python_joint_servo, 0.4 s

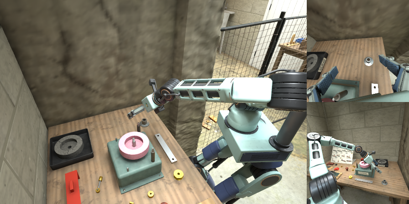R joints -77 55 -88 128 -128 -26 15, 502 -78 964, 42 -52 -74, -79 -61 -1, 138. Torso joints 306. Base. Camera 474 648 1527, -3 -82 -58, -100 4 0
arm.servo_j([-1.348, 0.956, -1.543, 2.236, -2.233, -0.461, 0.255])
arm.gripper.move(0.138)
torso.move(0.306)
base.move(0.000, 0.000, 0.000)

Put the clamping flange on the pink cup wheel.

arm.servo_j([-1.138, 0.970, -1.343, 2.257, -2.104, -0.310, 0.213])
